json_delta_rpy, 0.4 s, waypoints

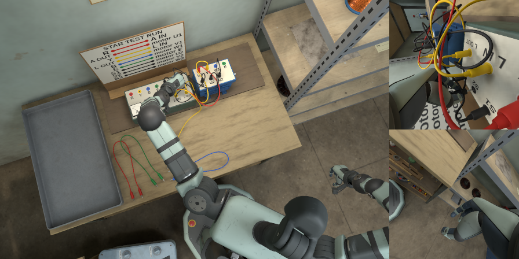R 382 -255 972, -29 -17 -94, 80 49 -34, 17, tips 12 19 104, 13 60 105, 6 36 62, -8 34 55. L 507 554 950, 46 53 -71, -78 62 -5, 2, tips 11 -29 104, 14 -49 106, 5 -38 53, -9 -36 47. Base. Camera 39 218 2268, 21 11 -97, 44 -90 0

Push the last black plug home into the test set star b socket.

{"right": {"position": {"x": 0.2, "y": 0.1, "z": -0.1}, "rotation": {"roll": 0.1, "pitch": 0.0, "yaw": 0.0}, "grip": 0.20, "thumb": {"thumb_x": 0.1, "thumb_y": -0.1, "thumb_z": 0.0}, "middle": {"middle_x": 0.0, "middle_y": 0.2, "middle_z": -0.4}, "ring": {"ring_x": 0.0, "ring_y": 0.0, "ring_z": 0.1}}, "left": {"position": {"x": 10.9, "y": -0.4, "z": -0.9}, "grip": 0.00, "thumb": {"thumb_x": 2.2, "thumb_y": -10.6, "thumb_z": -3.0}, "index": {"index_x": 1.5, "index_y": 11.2, "index_z": -3.9}, "middle": {"middle_x": 0.0, "middle_y": 0.0, "middle_z": -0.1}, "ring": {"ring_x": 0.0, "ring_y": 0.6, "ring_z": 0.5}}, "base": {"forward": 0.0, "left": 0.1, "turn_left": 0.0}}
